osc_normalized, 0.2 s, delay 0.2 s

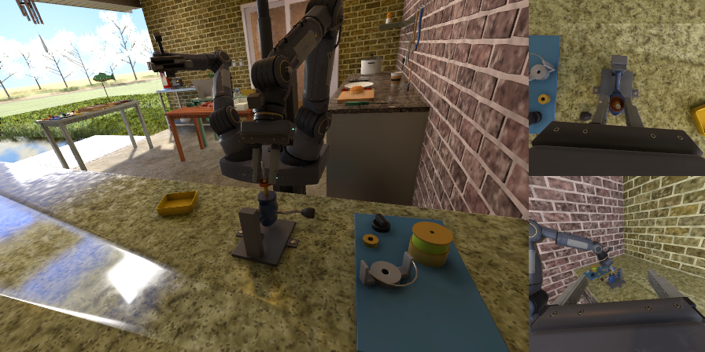R 283 -216 392, 62 78 -9, 79 -62 4, 110. L 549 206 147, 44 0 -90, 1 -100 0, 27. Base. Camera 968 417 385, -80 -40 -45, -40 91 -11

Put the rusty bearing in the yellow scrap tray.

[0.000, 0.000, 0.000, 0.000, 0.000, 0.000, -1.00, -0.002, -0.001, 0.124, 0.000, 0.000, 0.000, 1.00, 0.000, 0.000, 0.000]
